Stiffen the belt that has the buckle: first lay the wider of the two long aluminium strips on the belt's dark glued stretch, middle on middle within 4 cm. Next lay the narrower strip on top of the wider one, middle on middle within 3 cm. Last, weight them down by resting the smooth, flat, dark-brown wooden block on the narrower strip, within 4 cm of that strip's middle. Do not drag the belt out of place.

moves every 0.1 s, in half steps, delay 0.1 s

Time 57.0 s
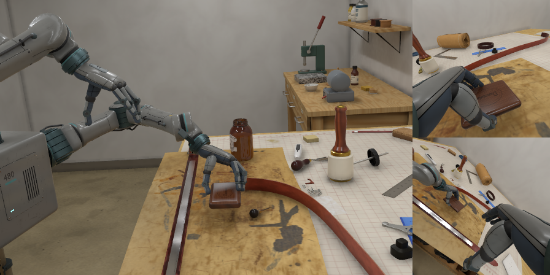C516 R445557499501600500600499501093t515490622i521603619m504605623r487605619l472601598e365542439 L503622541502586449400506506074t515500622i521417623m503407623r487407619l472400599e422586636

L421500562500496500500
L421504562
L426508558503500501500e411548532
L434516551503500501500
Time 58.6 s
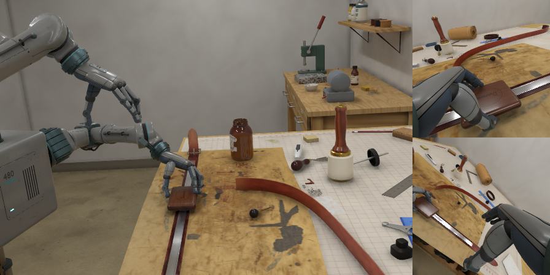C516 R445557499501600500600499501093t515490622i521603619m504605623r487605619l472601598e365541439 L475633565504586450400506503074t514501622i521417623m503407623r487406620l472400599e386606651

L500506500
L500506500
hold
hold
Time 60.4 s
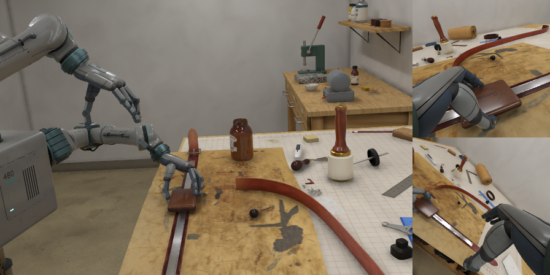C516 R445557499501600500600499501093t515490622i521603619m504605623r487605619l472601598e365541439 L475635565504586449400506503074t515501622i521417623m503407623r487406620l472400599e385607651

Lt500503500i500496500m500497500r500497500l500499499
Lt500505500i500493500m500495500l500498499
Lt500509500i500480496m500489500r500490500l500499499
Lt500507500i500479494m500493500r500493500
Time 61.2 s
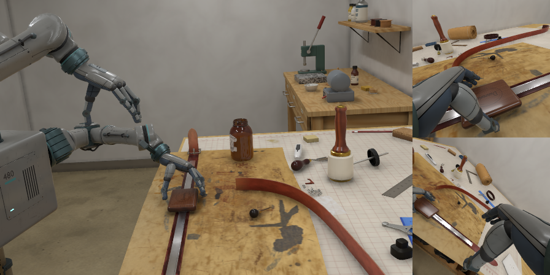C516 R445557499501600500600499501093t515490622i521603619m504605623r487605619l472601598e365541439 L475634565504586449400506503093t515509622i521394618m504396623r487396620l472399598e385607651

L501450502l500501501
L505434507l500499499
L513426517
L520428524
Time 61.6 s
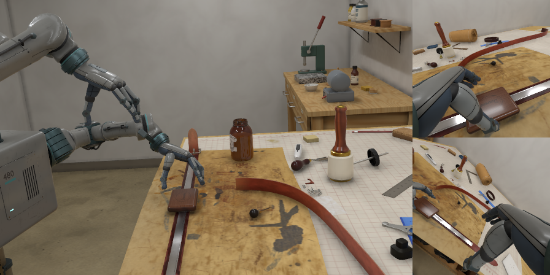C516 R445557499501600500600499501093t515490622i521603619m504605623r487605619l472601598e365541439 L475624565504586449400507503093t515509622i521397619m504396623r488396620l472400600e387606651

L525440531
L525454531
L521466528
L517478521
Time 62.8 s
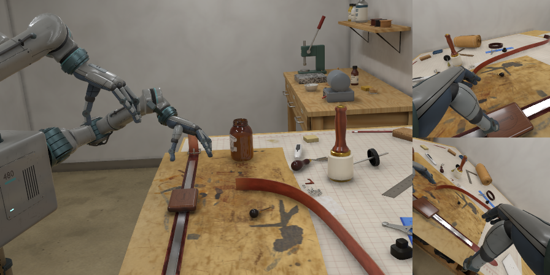C516 R445557499501600500600499501093t515490622i521603619m504605623r487605619l472601598e365541439 L483608574504586449400506503093t515509622i521397619m504396623r488396620l472400599e392603650

hold
hold
hold
hold
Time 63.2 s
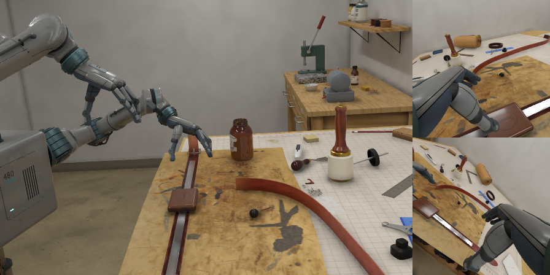C516 R445557499501600500600499501093t515490622i521603619m504605623r487605619l472601598e365541439 L483608574504586449400506503093t515509622i521397619m504396623r488396620l472400599e392603650

done
